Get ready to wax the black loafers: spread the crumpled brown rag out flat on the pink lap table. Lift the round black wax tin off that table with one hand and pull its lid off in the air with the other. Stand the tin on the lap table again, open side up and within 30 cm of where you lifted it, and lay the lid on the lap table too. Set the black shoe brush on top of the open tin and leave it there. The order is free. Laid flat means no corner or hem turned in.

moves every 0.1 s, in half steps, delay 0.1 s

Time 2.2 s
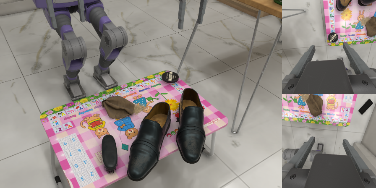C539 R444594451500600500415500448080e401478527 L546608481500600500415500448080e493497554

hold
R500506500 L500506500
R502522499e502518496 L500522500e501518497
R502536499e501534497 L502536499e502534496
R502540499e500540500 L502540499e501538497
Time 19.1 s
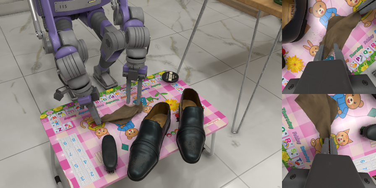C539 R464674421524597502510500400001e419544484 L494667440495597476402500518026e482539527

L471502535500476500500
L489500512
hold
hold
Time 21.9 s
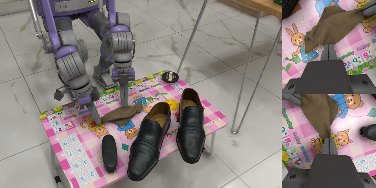C539 R464674421524597502510500400001e419544484 L486675445503597476401500487001e477541525

R514442488500514500500 L522440480500522500500
R515430487500516500500 L526426477500526500500
R514432488500516500500 L524426479500526500500
R515428490500514500500 L525424480500524500500
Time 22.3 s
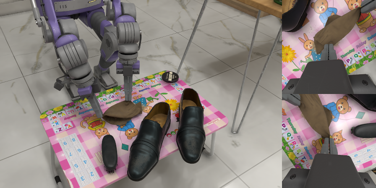C539 R467662419524597500500500400001e419537487 L491663441499597476400500503001e479535527

R514422493500514500500 L525420480500524500500
R512418496500516500500 L524416481500522500500
R512416496500516500500 L524416481500520500500
R516428489500514500500 L527428476497518499500
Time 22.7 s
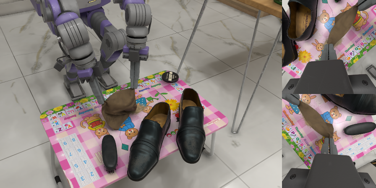C539 R470647418524597498490500401001e418525492 L496647437495597477402500518001e480526532

R519450482499512498500 L528450471497514499500
R514496488 L518496480500508500500
R503538501500502500500 L503538498
R486552522 L487552523
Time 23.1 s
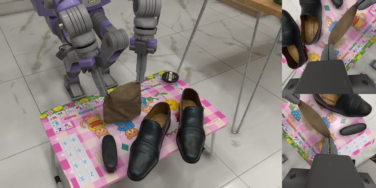C539 R473639416524597496482500402001e418521494 L501639433493597477404500529001e482525533

R473546545 L473546545
R466538557 L466538557
R465538558 L465538558
R465544555 L466542557
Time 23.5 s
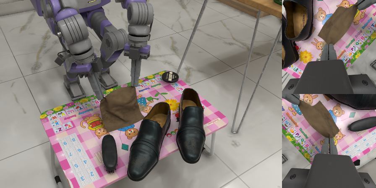C539 R467648425524597495482500402001e418521494 L495649442493597477404500528001e481524533

R467548554 L467546554
R469550550 L469550550
R471550549 L471552546
R475546541 L475546541
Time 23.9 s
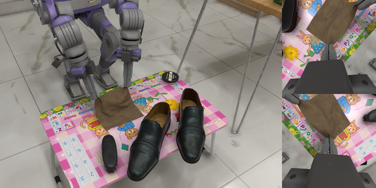C539 R460659437524597495482500402001e418521494 L488659454493597476404500528001e480524533

R479540536 L479540536
R479538534 L479538534
R481538532 L479538534
R481538532 L481538532
